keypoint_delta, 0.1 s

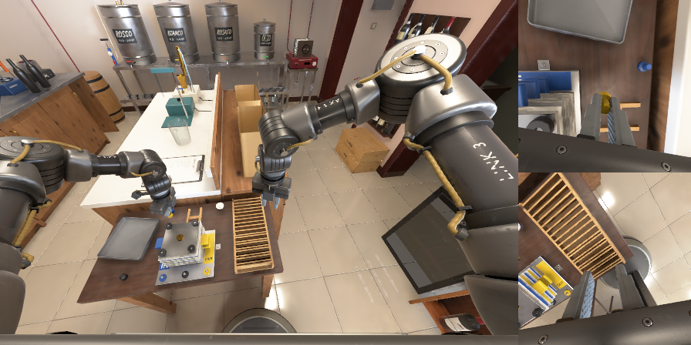R 37 495 334, 0 100 0, 97 0 -26, 30. L -397 658 400, -20 98 3, 9 -1 100, 10. Base. Head 0 46. Camera 1616, 0 72 70, 100 0 0

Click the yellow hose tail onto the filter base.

R500500501 L524450470504501496500500517 B500500500 E500500
